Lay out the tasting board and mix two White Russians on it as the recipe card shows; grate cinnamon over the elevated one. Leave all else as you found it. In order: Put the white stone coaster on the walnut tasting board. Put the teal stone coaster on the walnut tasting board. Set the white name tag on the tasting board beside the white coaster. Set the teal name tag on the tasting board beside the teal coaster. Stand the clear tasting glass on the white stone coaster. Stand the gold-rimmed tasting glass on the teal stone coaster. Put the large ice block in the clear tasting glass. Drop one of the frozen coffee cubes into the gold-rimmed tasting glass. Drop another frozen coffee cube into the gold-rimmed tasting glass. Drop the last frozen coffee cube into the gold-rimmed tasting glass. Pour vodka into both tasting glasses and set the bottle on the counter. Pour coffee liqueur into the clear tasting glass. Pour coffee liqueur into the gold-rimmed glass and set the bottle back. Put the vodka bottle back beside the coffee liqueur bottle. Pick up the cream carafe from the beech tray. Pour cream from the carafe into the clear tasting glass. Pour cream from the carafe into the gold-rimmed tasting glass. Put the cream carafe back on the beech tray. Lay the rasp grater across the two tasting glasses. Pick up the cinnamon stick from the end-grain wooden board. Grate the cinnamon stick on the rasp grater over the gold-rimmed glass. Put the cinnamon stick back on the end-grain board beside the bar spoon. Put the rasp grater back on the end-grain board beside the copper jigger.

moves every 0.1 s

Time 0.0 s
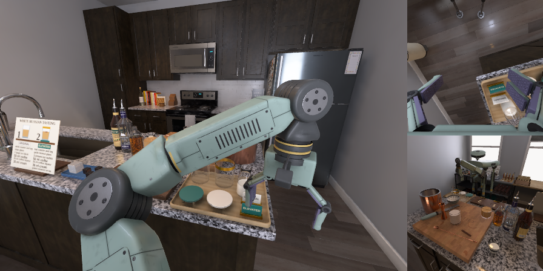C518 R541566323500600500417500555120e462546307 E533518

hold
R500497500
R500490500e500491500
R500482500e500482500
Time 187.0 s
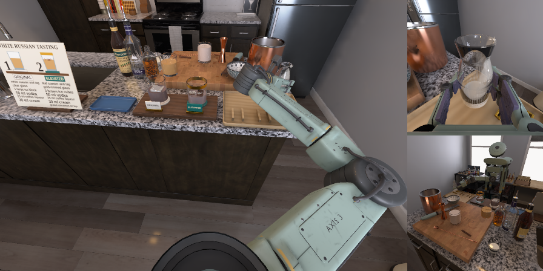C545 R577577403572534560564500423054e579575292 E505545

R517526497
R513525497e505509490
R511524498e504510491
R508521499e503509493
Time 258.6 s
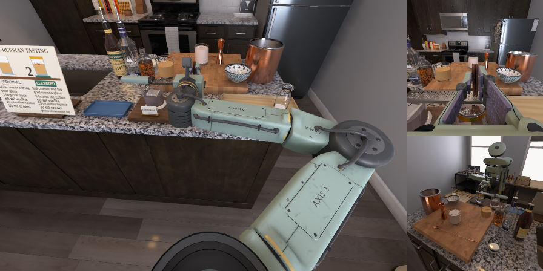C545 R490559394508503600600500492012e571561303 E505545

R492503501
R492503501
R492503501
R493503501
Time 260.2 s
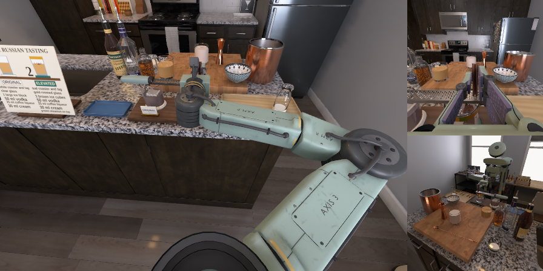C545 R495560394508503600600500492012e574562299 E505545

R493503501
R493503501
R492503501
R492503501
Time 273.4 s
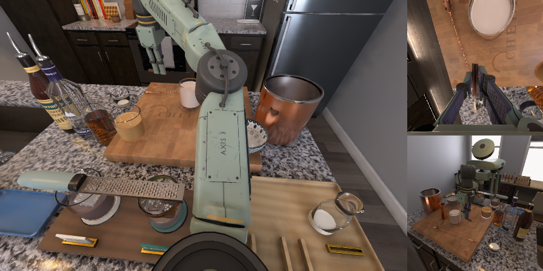C545 R459562404502599513477514404012e507538330 E505545

R500535506495500501500
R499539505494500501500
R500538504495500501500e503518507
R500535503497500500500e507516504
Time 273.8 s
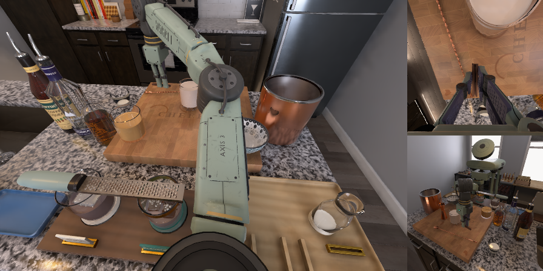C545 R458576406501600506477506403012e507546333 E505545

R501534502e511516504
R500529501499500500500e509514503
R500523500
R500514500
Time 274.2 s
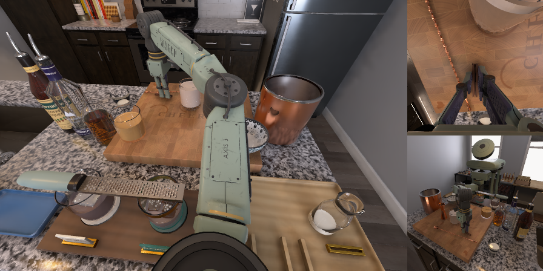C545 R458589406501600505477505403012e511552334 E505545

R500507500
hold
hold
R500501500500500500516
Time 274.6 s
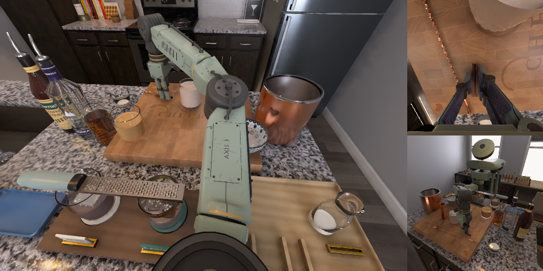C545 R458590406501600505477505403012e512553335 E505545

hold
hold
hold
hold
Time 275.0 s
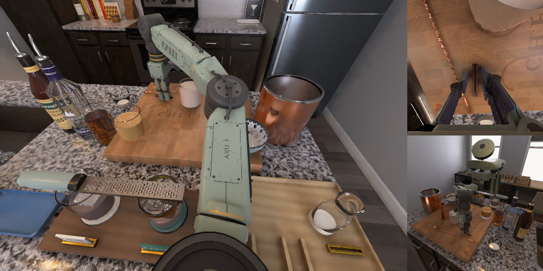C545 R459590407501600505477505403027e512553335 E505545

hold
R499499499
R499497498501500500500
R499490494503500500500
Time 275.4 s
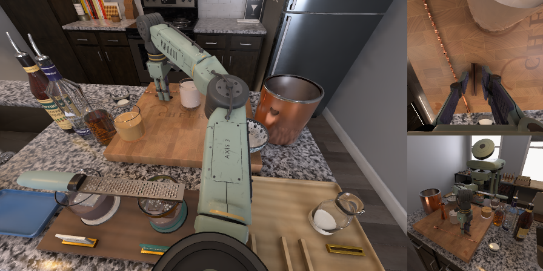C545 R458590406501600505477505403028e512553334 E505545

R499482490505500500500
R497475483507500499500
R496471477507500499500
R494468469507500500500e521480488
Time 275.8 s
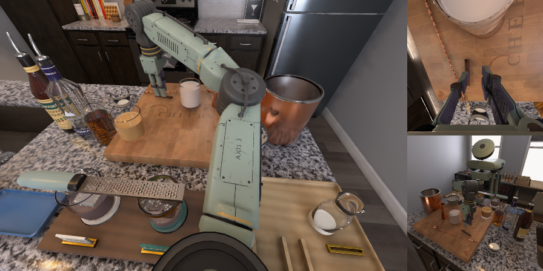C545 R457579398502599516477516404028e519548332 E505545

R493465462506499501500e521477486
R492466456505499501500e519479486
R491468451505498501500e518481486
R490471448504498501500e515483486
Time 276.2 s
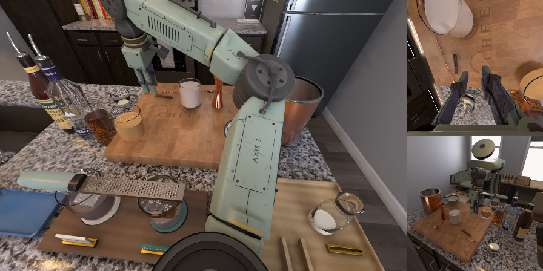C545 R453565379500597525479524405028e528539326 E505545

R490473446503497502500e513484487
R489477445501497502500e510486488
R489479443500497502500e507486489
R488482442500497503500e505488491
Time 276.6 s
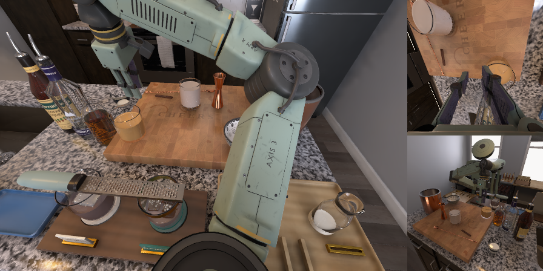C545 R449555356496596528482527405028e532533320 E505545

R488485442499497503500e503490492
R487489442498497503500e499490494
R485490440497496503500e496490495
R485493441496496503500e493490497
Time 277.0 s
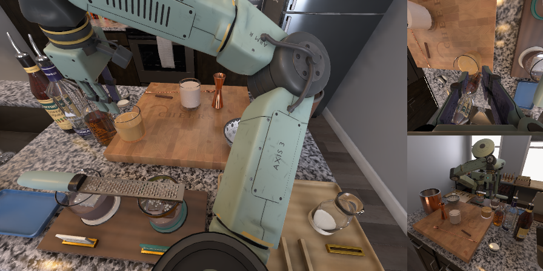C545 R444551331490596527486525404028e533528317 E505545

R484496441495496503500e491491498
R482499440493496504500e482500507
R481502441492497504500e476506513
R481505445490497503500e476504511
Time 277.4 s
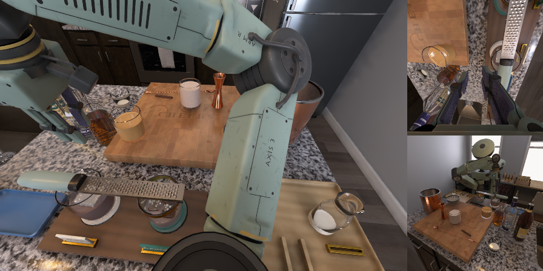C545 R437551310485597520489518402028e527527319 E505545

R481509451488498503500e475509514
R484510462488499503500e475516517
R490509478490499502500e483516514
R494506489493499501500
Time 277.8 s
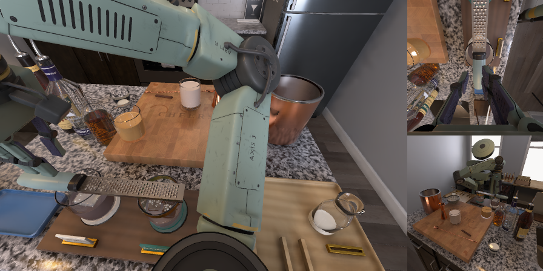C545 R431554294482598506490504401028e518531324 E505545

R497503495495500500500
R499501498498500500500
hold
hold
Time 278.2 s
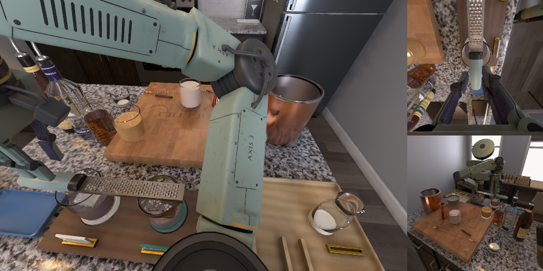C545 R431555293482598502490500400028e517532325 E505545

hold
hold
hold
R499500500
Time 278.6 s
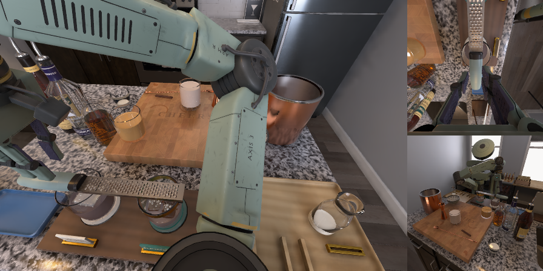C545 R431555293481598502491500400028e517532325 E505545

hold
hold
hold
R500505500500500500522
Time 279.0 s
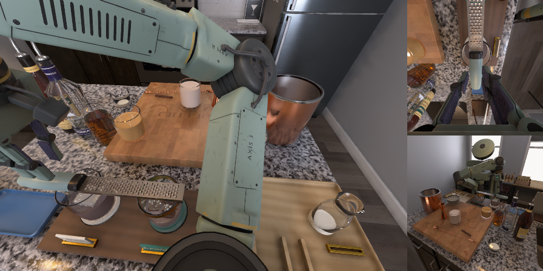C545 R430555293481598502491500400028e517532325 E505545

R500511499
R500519499
R500525499500499500500
R500525499
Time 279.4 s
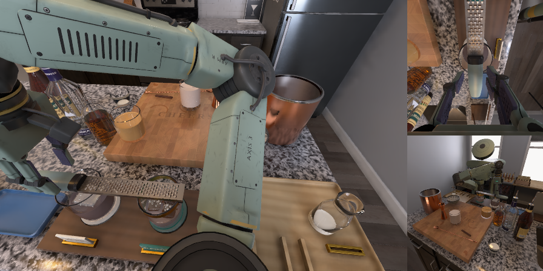C545 R430564292482598502491500400050e518536327 E505545

R500520500
R500513500
R500508500
hold
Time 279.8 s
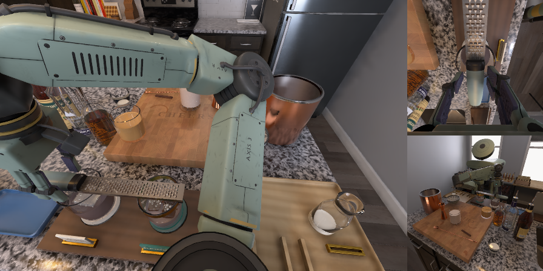C545 R430569292481598502491500400050e519539328 E505545

hold
hold
R500500500500500500474
hold
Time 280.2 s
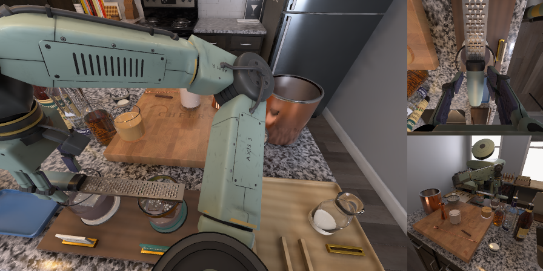C545 R430569292481598502491500400049e519539328 E505545

hold
hold
hold
hold
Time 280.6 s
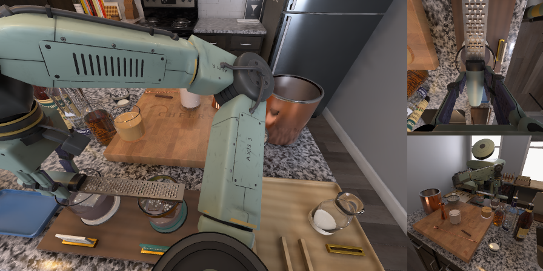C545 R430569292481598502491500400036e519539328 E505545

hold
hold
R500499500
R500496500
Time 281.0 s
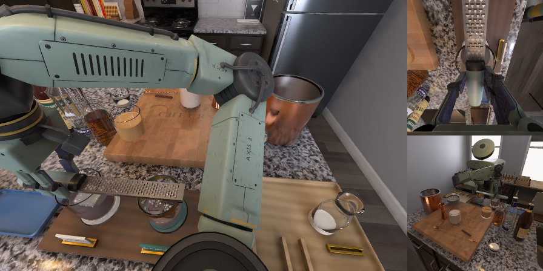C545 R430569292481598502491500400035e519539328 E505545

R501491504500501500500e503495497
R502485511500505500500e505492495
R504484524500511500500e510493494
R507487539500518500500e517495493
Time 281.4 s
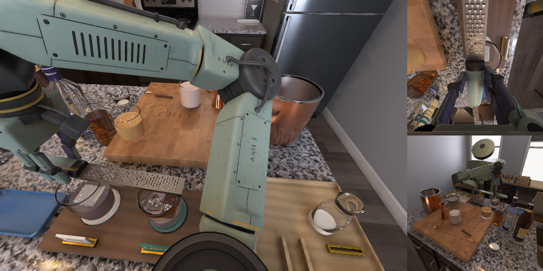C545 R432563299482598503481500402035e521536326 E505545

R512491549500523500500e522496491
R517494552500526500500e524497490
R522496551500527500500e525497489
R526498550501527499500
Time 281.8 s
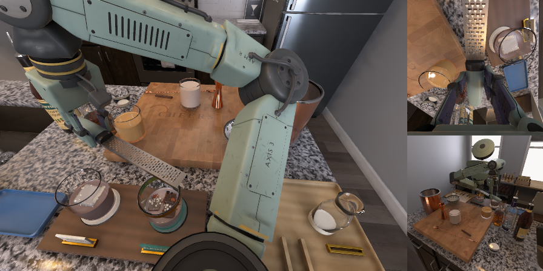C545 R439561320484598509446499416035e531536323 E505545

R529498546501526499500
R534498544501527500500
R538499539501527500500e527497484
R542499536500527499500e526496482
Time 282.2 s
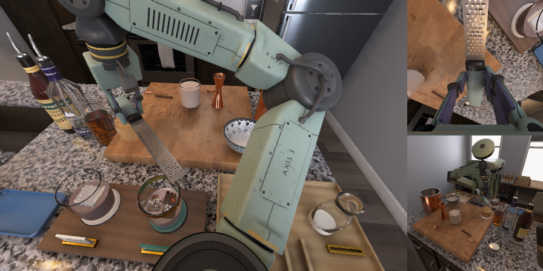C545 R452561336488598514421499439035e541535317 E505545

R544499533500527499500e526497481
R546499529500527500500e525498480
R549499523501527500500
R553499520501527499500
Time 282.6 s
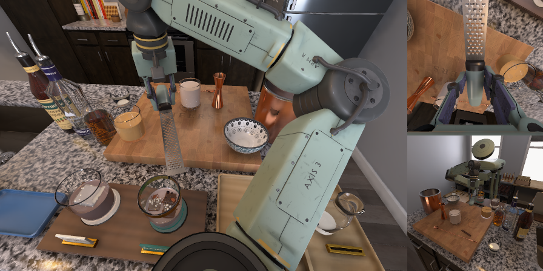C545 R474560350496598518402500479035e553535309 E505545

R553499515500527499500
R553500511499527499500e523497474
R555500507500528500500e523496470
R556500504500528500500e523497469
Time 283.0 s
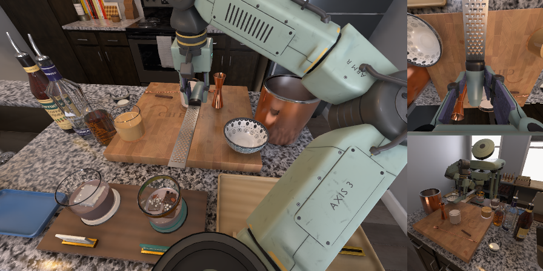C545 R497560354503598518402500519035e563534298 E505545

R554502504500527499500
R553503507500526499500
R546506516500521499500
R536509530500513500500e501504501
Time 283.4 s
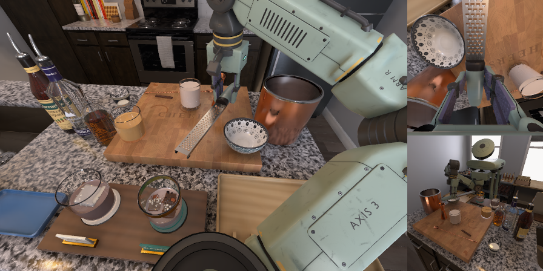C545 R517562359509598515414500550035e570535289 E505545

R527513542500506500500e495506513
R522516546e493509520
R520517543e493511520
R517518537e494511518
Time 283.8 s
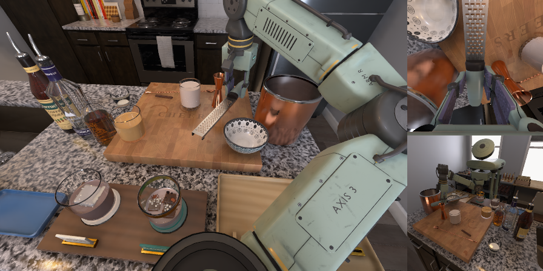C545 R527569377509599514415500553035e567539295 E505545

R514518531e495511515
R512516525e496509512
R511516521
R510516519
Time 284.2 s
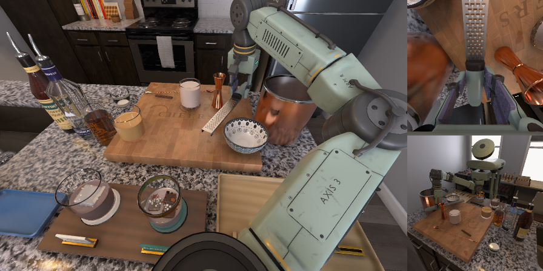C545 R532575386509599515415500553035e566543301 E505545

R509517518
R509519517
R508519515500499500500
R507517512
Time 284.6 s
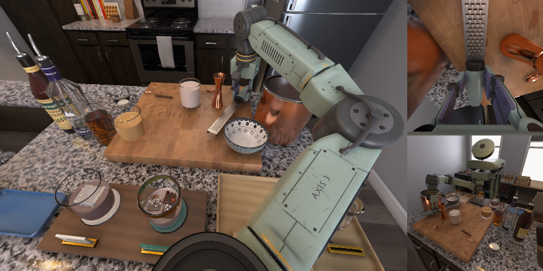C545 R537584394509599514415500552035e565548304 E505545

R505513508500497500500
R503509504500495500500
R501506501500494500500e502501498
R500504500500494500500
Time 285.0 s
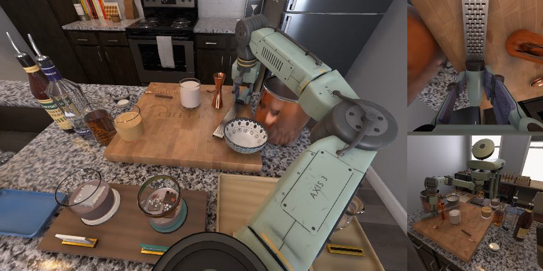C545 R538588396508599515411500546035e565550305 E505545

R500503500500495500500
R500504500500496500500
hold
hold
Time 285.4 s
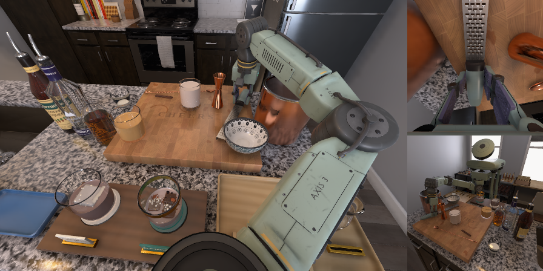C545 R538589396507599515409500542035e566551305 E505545

R500500500500500500515
hold
hold
hold
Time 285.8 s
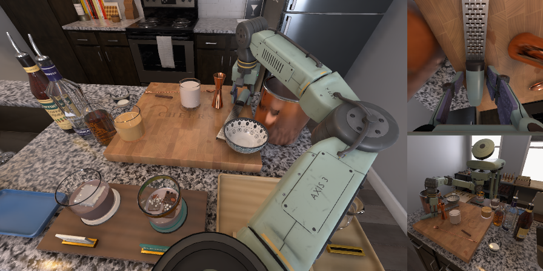C545 R538589396507599515409500542051e566551305 E505545

hold
hold
hold
R500499500
